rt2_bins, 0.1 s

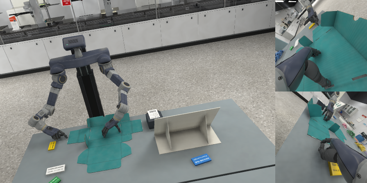R 510 -283 798, 7 14 -99, 43 89 16, 0, tips 33 78 95, 29 109 122, 5 40 64, -10 38 59, -22 37 54. L 617 128 813, 2 -4 -100, 4 100 -4, 96, tips 15 13 122, 21 -106 124, 4 -107 124, -13 -107 122, -28 -104 102. Base. Camera 2021 159 1932, -86 13 -50, 23 96 -14

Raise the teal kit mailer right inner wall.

0 128 132 128 128 128 128 255 128 128 128 128 128 128 128 128 128 128 128 128 128 128 128 128 128 128 128 128 128 19 128 128 128 128 128 128 128 128 129 128 128 128 128 128 128 128 128 128
